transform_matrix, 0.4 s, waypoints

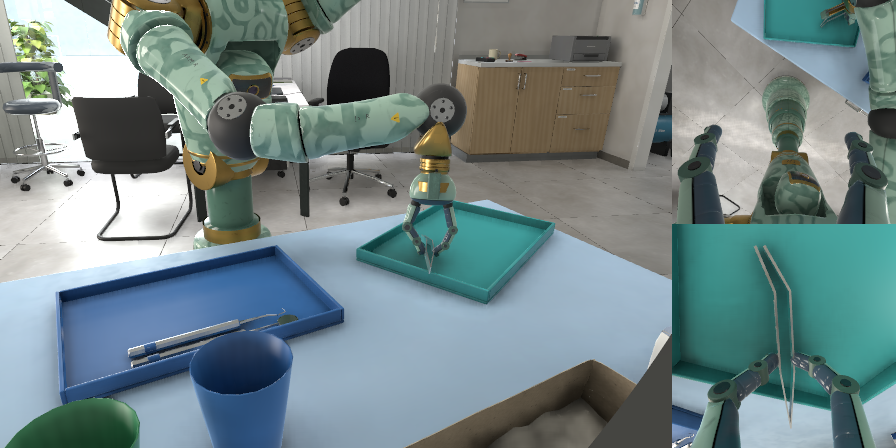R 509 -107 922, 10 -18 -98, 89 45 0, 8, tips 0 -8 96, 0 10 97. L 336 39 1241, 0 0 -100, 0 -100 0, 83, tips 0 50 96, 0 -49 97. Camera 755 -636 1185, -55 74 -37, 80 60 1
right matrix: -0.441 0.892 0.097 0.509 0.873 0.451 -0.184 -0.107 -0.208 0.004 -0.978 0.922; gripper: 0.008; thumb: 0.000 -0.008 0.096; index: 0.000 0.010 0.097
left matrix: 1.000 0.001 -0.002 0.336 0.001 -1.000 0.001 0.039 -0.002 -0.001 -1.000 1.241; gripper: 0.083; thumb: 0.000 0.050 0.096; index: 0.000 -0.049 0.097

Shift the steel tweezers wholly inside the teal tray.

right matrix: -0.529 0.842 0.106 0.511 0.823 0.539 -0.176 -0.104 -0.206 -0.006 -0.979 0.949; gripper: 0.000; thumb: 0.000 0.001 0.093; index: 0.000 -0.003 0.092
left matrix: 1.000 0.002 -0.001 0.336 0.002 -1.000 0.002 0.038 -0.001 -0.002 -1.000 1.241
